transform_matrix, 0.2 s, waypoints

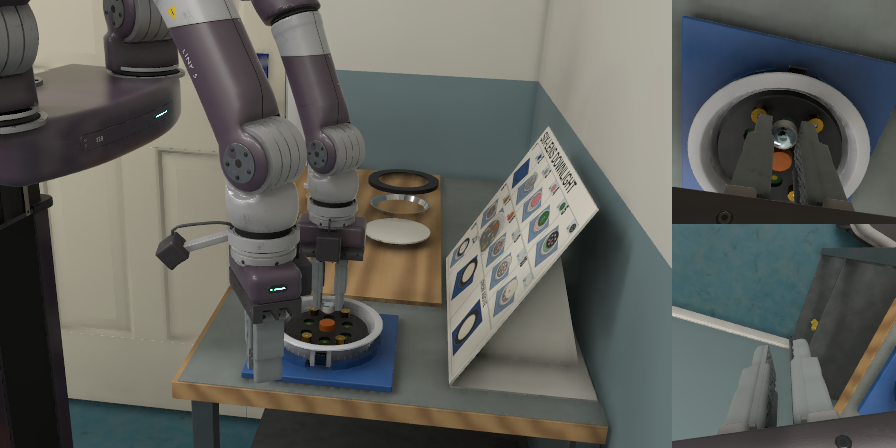R 474 -321 138, 1 0 -100, -60 80 0, 17. L 455 -15 63, 0 0 -100, 98 18 -1, 20. Base. Camera 718 -951 553, -25 90 -36, 96 28 4
right matrix: -0.798 -0.603 0.006 0.474 -0.603 0.798 0.002 -0.321 -0.006 -0.003 -1.000 0.138; gripper: 0.017
left matrix: -0.184 0.983 -0.005 0.455 0.983 0.184 -0.002 -0.015 -0.001 -0.005 -1.000 0.063; gripper: 0.020
base: 0.000 0.000 0.000

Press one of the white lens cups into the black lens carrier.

right matrix: -0.797 -0.604 0.008 0.474 -0.604 0.797 0.001 -0.321 -0.007 -0.004 -1.000 0.138
left matrix: -0.184 0.983 -0.004 0.456 0.983 0.184 -0.005 -0.016 -0.004 -0.004 -1.000 0.061; gripper: 0.016
base: 0.000 -0.001 -0.001
